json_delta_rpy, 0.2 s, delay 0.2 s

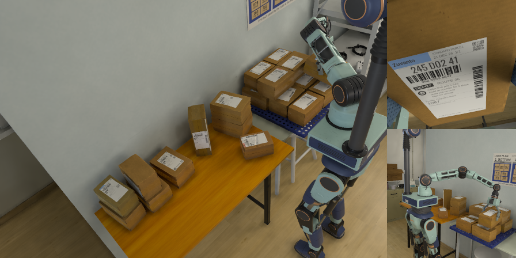R 373 -506 918, -28 0 -96, 0 -100 0, 132. Base. Camera -331 1011 2027, 60 -41 -68, -67 -72 -16

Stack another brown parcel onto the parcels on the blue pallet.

{"arm": {"position": {"x": -1.0, "y": 0.3, "z": -0.7}, "rotation": {"roll": -0.2, "pitch": 3.3, "yaw": 0.0}, "grip": 0.91}}
